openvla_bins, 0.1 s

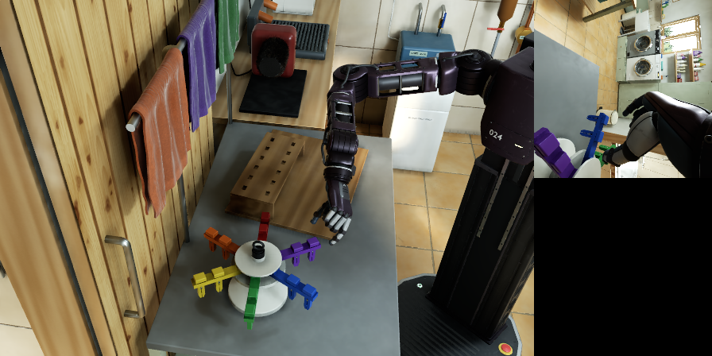R 129 119 1218, -56 78 28, 48 57 -66, 42, tips 13 2 104, 13 76 105, 5 37 62, -8 34 55, -18 33 50. Base. Camera 1093, 2 -76 -65

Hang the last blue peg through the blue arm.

133 115 138 132 143 127 133 128 128 128 128 128 128 128 128 128 128 128 128 128 128 128 128 128 128
